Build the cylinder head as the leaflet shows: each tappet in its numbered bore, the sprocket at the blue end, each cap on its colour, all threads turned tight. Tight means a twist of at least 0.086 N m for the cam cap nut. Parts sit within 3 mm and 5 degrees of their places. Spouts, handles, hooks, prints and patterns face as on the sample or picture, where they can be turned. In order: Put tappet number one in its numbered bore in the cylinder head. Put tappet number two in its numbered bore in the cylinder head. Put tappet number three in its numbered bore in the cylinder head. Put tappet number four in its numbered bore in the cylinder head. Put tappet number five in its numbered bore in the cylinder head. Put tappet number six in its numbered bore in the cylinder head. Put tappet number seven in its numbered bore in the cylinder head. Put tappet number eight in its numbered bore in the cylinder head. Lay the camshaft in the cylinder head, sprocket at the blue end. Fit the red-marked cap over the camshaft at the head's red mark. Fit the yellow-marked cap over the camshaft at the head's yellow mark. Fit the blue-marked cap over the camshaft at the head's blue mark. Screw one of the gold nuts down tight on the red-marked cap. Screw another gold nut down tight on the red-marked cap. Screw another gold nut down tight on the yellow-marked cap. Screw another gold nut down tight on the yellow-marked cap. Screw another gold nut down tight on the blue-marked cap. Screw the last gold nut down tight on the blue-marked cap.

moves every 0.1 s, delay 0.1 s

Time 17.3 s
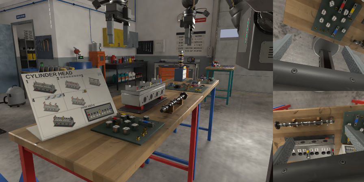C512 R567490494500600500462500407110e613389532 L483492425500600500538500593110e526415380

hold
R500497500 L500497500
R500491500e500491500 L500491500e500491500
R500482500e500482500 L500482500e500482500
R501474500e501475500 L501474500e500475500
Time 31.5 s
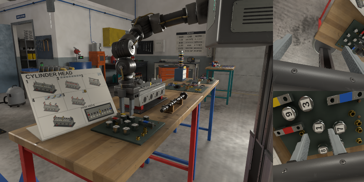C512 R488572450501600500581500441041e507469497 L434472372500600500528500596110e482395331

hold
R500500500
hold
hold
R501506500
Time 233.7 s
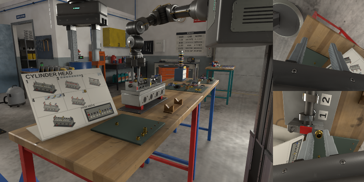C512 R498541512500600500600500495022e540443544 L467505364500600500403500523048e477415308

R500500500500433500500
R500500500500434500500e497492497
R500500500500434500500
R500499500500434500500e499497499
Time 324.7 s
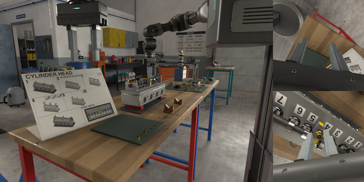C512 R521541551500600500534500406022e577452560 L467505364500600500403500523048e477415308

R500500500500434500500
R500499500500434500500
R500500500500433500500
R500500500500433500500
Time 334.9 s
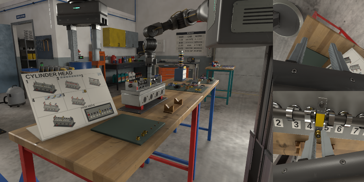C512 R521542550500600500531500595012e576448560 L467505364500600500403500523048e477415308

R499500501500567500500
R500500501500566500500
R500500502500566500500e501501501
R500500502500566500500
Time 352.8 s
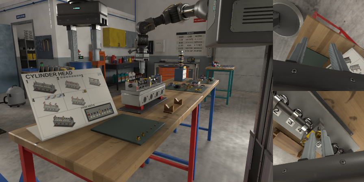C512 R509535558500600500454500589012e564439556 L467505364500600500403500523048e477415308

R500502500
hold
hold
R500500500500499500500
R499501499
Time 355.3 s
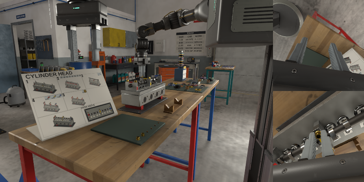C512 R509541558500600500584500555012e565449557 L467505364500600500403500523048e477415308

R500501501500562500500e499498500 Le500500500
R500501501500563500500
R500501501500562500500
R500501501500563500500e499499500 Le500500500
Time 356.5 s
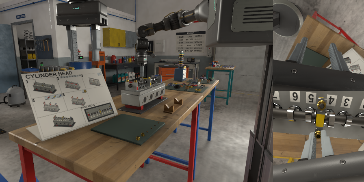C512 R509541558500600500469500405012e565450557 L467505364500600500403500523048e477414308

R500501500500539500500
R500501500500518500500
hold
hold
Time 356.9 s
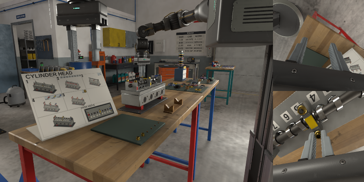C512 R509541558500600500423500436012e565450557 L467505364500600500403500523048e477415308

R500501500500500500510
hold
hold
hold
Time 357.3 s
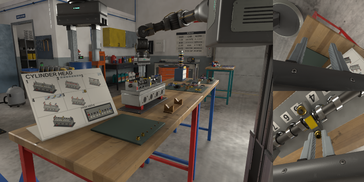C512 R509541558500600500422500437021e565450557 L467505364500600500403500523048e477415308

R500499500500495500500
R500499500500475500500
R500499500500453500500
R500500500500438500500
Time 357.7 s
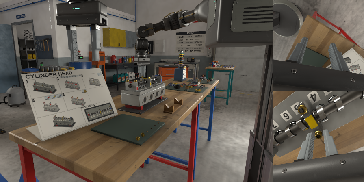C512 R508541558500600500429500429022e565450557 L467505364500600500403500523048e477415308

R500500500500434500500e498491500
R500500500500433500500
R500499500500434500500
R500499499500433500500
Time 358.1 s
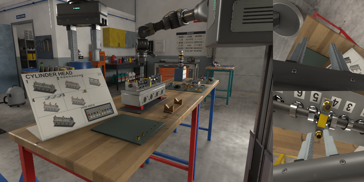C512 R508541558500600500505500400022e564447557 L467505364500600500403500523048e477415308

R501500499500434500500e498492499
R500500500500433500500
R500500500500434500500
R500500500500434500500
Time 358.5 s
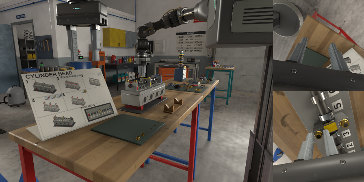C512 R509541558500600500580500440022e563445556 L467505364500600500403500523048e477415308

R500500500500434500500
R500499500501434501500
R500499500500433501500e502501501
R501500500500434500500
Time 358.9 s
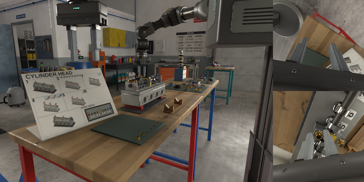C512 R508541558500600500597500523022e562443556 L467505364500600500403500523048e477415308

R501501500500434500500
R500500500500434500500e501500501
R500500500500434500500
R500500500500434500500e500503500
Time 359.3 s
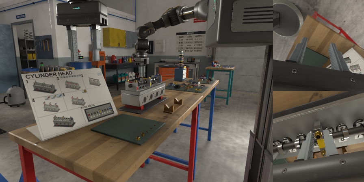C512 R509541558500600500545500589022e563443556 L467505364500600500403500523048e477415308

R500500500500434501500
R500499500500433501500e501501500
R500499500500434500500
R500500500501434500500
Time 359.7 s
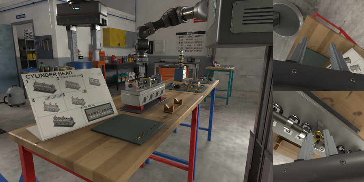C512 R509541558500600500461500592022e563443556 L467505364500600500403500523048e477415308

R500500500500438500500
R500500500500457500500
R500500499500481500500
hold
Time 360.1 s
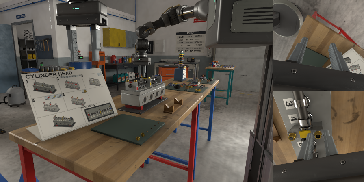C512 R508541558500600500408500538022e562441556 L467505364500600500403500523048e477415308

hold
hold
R500499500500500500478
hold
hold
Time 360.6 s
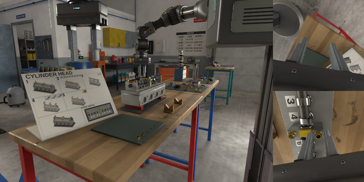C512 R509541558500600500406500535022e562441556 L467505364500600500403500523048e477415308

hold
hold
hold
R500500500500514500500
R500500500500537500500
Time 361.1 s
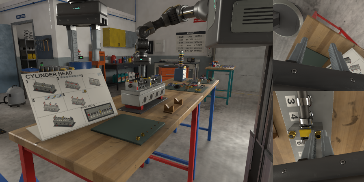C512 R509541558500600500406500535012e562441556 L467505364500600500403500523048e477415308

R500500500500556500500
R500500500500565500500
R500500500500567500500
R500500500500567500500
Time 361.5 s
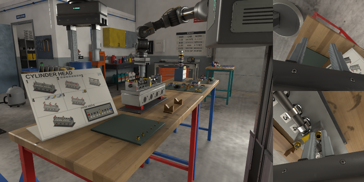C512 R509541558500600500443500582012e563444556 L467505364500600500403500523048e477415308

R500500500500568500500
R500500500500567500500e502504502
R500500500500567500500
R500500501500566500500
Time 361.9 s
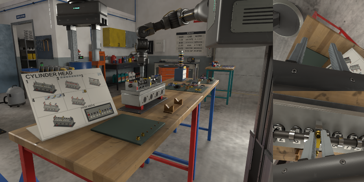C512 R509541558500600500528500596012e564447557 L467505364500600500403500523048e477415308

R500500501500568500500
R500500501500567500500
R500500501500567500500e501503501
R500500501500567500500e500498500
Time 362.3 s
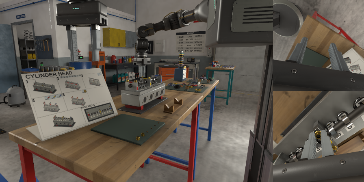C512 R509541558500600500592500540012e565450557 L467505364500600500403500523048e477415308

R500500501500567500500
R500500501500568500500e500500501
R500500501500567500500e500498500
R500500501500566500500
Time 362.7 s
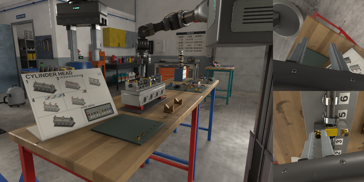C512 R509541558500600500589500454012e565450557 L467505364500600500403500523048e477415308

R500500501500567499500e498500499
R500500501500567499500e498500499
R500500501500567500500
R500500501500566500500e501500500
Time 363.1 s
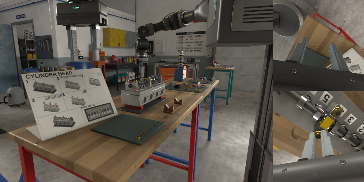C512 R508541558500600500521500402012e565450557 L467505364500600500403500523048e477414308

R500500501500568500500e499497500
R500500500500567500500
R500500500500554500500
R500500500500530500500
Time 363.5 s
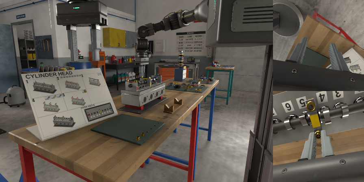C512 R508541558500600500438500422012e565450557 L467505364500600500403500523048e477414308

R500500500500510500500
hold
hold
R500500500500500500510
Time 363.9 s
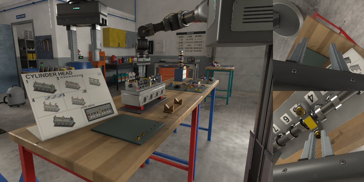C512 R508541558500600500419500441012e565451557 L467505364500600500403500523048e477414308

hold
hold
hold
R500500500500496500500
R500500500500475500500
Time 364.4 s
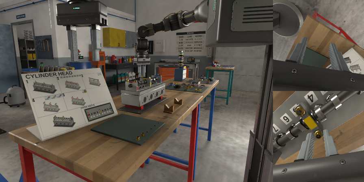C512 R508541558500600500419500441022e565451557 L467505364500600500403500523048e477414308

R500500500500453500500
R500500500500438500500e498491499
R501500500500434500500
R500499500500433500500
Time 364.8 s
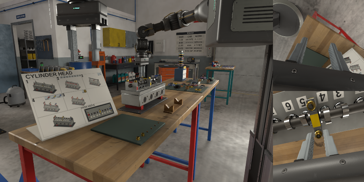C512 R508541558500600500457500410022e565450557 L467505364500600500403500523048e477415308

R500499499500434500500
R500500500500434500500e497493499
R501500500500434500500
R501500500500434500500
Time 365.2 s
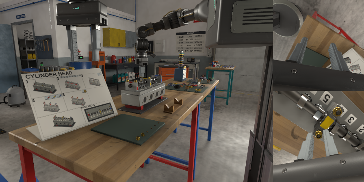C512 R508541558500600500542500409022e564447557 L467505364500600500403500523048e477415308

R500500500500433500500e499491500
R500500500500433501500
R500500500500433500500
R500500499500433500500
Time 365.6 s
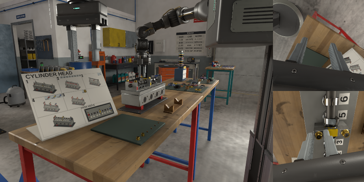C512 R508541558500600500596500474022e563444556 L467505364500600500403500523048e477415308

R499499500501435501500e500498500
R500500500500434501500e502501501
R501500500500433500500
R501500500500433500500e500501500
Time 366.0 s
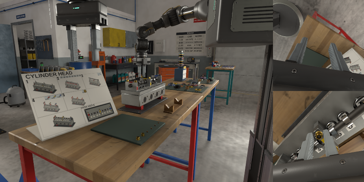C512 R508541558500600500582500557022e563443556 L467505364500600500403500523048e477414308

R500499500501434500500
R501500500500434500500e500502500
R500500500500433500500
R500500500500434500500
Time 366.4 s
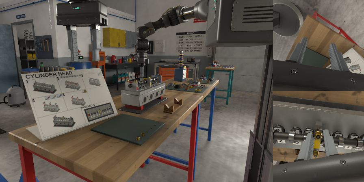C512 R509541558500600500509500600022e562443556 L467505364500600500403500523048e477414308

R500500500500434501500e501502500
R500500500500434500500
R501500500500437500500
R500499500500458500500
